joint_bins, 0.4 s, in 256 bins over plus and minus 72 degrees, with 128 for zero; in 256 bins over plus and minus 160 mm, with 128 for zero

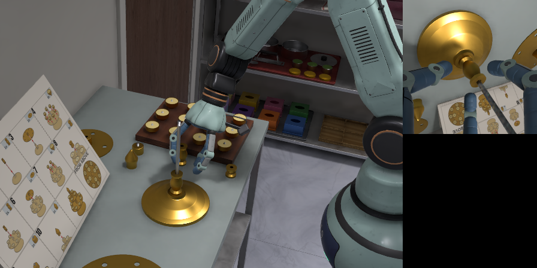R joints 28 18 126 55 41 -130, 393 -84 108, 28 40 -88, 50 72 48, 50, tips 0 -33 146, 29 17 147, -28 17 147. Torso joints 279. Base. Camera 394 942 901, -2 -82 -57, -100 -2 6

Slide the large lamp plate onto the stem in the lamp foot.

126 122 139 120 123 123 89 128 128 128 127 127 128 128 128 128 128 128 128 128
